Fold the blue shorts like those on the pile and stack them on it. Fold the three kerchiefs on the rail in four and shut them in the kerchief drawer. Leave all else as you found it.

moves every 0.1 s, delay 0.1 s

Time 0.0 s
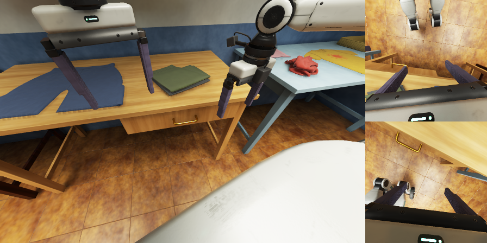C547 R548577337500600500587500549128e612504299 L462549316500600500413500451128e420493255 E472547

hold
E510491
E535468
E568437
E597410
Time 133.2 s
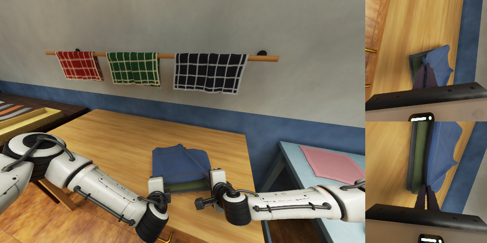C532 R527633341489564576491423563006e606568282 L474633332488564576489423563006e419552297 E500532

hold
R501502498 L501501498
R502503496 L501503497500501501500
R503504495499500500500 L502504496
R503504496 L502503495
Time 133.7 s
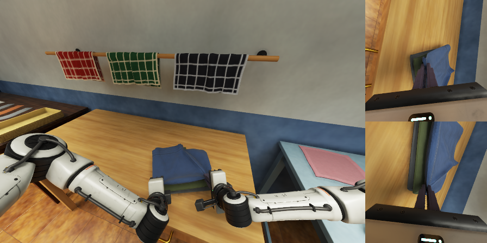C532 R527633340489564576491423563006e607568282 L474633332488564576490423563006e419552297 E500532

hold
hold
hold
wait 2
R500501499500500500520 L499501500500500499520
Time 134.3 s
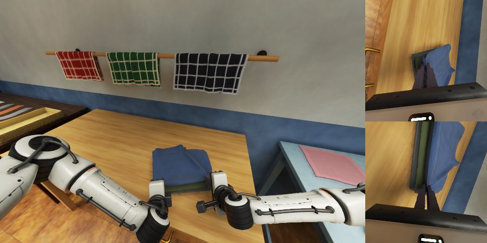C532 R528634339489565575490424564006e607568281 L475634331488564576491423563006e420553297 E500532

hold
hold
hold
hold
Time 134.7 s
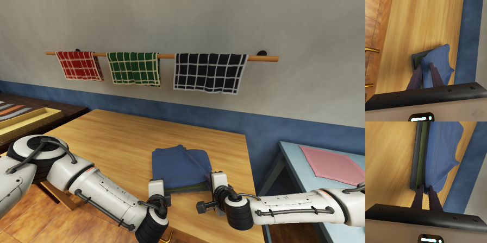C532 R528635339489565575490424564026e607569281 L474634331489564576490423563026e419553297 E500532

hold
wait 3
R500499496 L502500494
R500497490e501498500 L503499489
R502495485 L504495485
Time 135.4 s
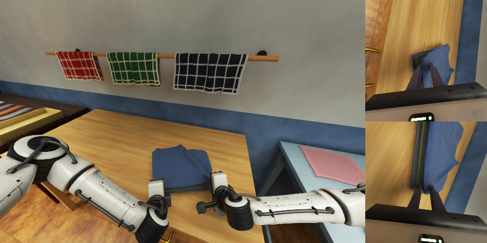C532 R528634338489565575490424564026e607569281 L475634330489564576490423563026e420553297 E500532

R503491483501500500503 L503492482499500500503
R504488485499500499500 L501489483497500500500
R506485490496500499509 L498486486496500500509
R508484495494500499500 L492484491494500499500
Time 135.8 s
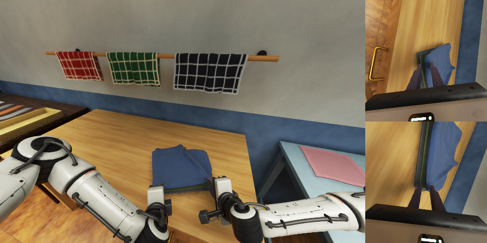C532 R529631331489565575490424564026e609568280 L476631323489566575490425565030e420554297 E500532

R510484498493500499508 L488484494493500499505e480479496
R511484499493500499500 L486484497493499499500
R512485499493500499506 L485485498493500499505
R513486501492500499500 L484486499492500499500
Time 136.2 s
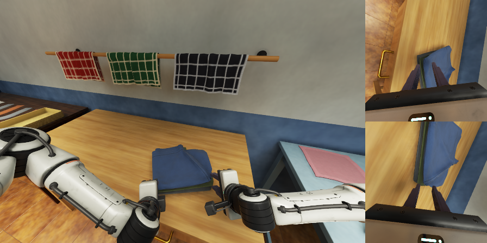C532 R534624330490572569489431571040e614560279 L472624320490573568489431572040e413546295 E500532

R514486502491500499504 L484486500491500499505
R515487505491500498500 L484487501490500499500
R515488507491500498504 L483488502491500499504
R515488508491500499500 L482489504492500499500
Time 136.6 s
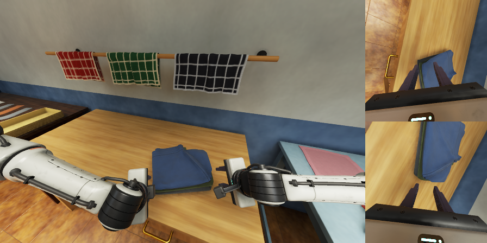C532 R540618331491580559487441579050e618552276 L464618319492581557488442581050e400537289 E500532

R515489509491501499504 L483489505492500499504
R516490510492501499500 L483490505492499499500
R515491510493500499500 L483491505493499499500
R513493508494500499500 L486492505494500500500
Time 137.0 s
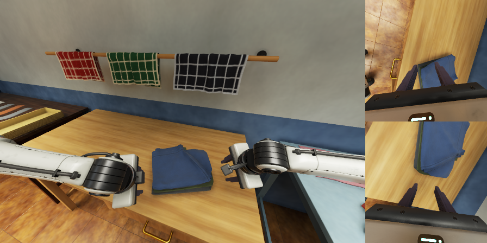C532 R546613335493588548487452587058e620546275 L457613321493588547487453587058e390532281 E500532

R509495506496500499500e501491500 L491495503496500500500
R505497503 L495498502
R502499501500500500503
L500500500500500500500
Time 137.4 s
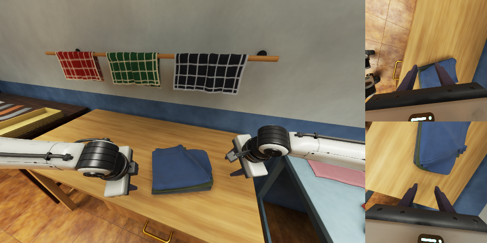C532 R550610337494590542486457589058e621543274 L453611322494591541486458590058e386531277 E500532

hold
hold
hold
B502500495
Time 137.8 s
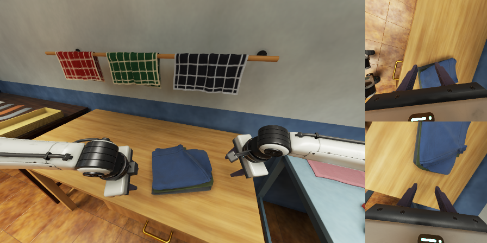C532 R550610337494590542486457589061e621543274 L453611322494591541486458590058e386531277 E500532

L500500500 B509500482
B518499464
L501501502 B526499449
R502502501 L502501502 B530499441
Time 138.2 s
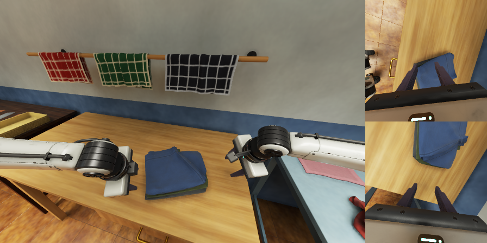C532 R550610337494590542486457589061e620543276 L453611322494591541486458590058e385531274 E500532

B530499441
B526498447
B519499460
B510500478
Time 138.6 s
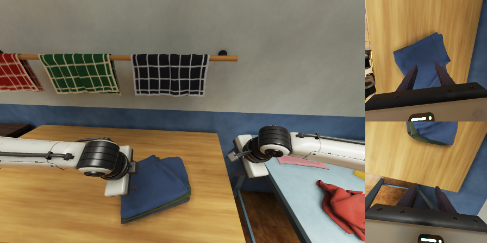C532 R551611337494590542486457589061e620543274 L453611322494591541486459590058e385531274 E500532

R498498499
L498499498
R499499500
hold
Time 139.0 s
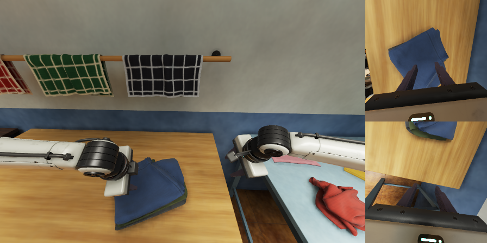C532 R550610337494590542486457589061e621543274 L453611322494591541486458590058e386531278 E500532

hold
hold
hold
L494501503498497499497
L488502508495495499489
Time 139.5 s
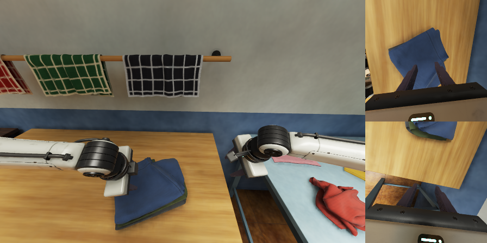C532 R550610337494590542486457589061e621543274 L453611322494591541486458590058e386531277 E500532

L482503513492492498500
L480505517490489497480
L481508520489488497500
L484509523489489497493
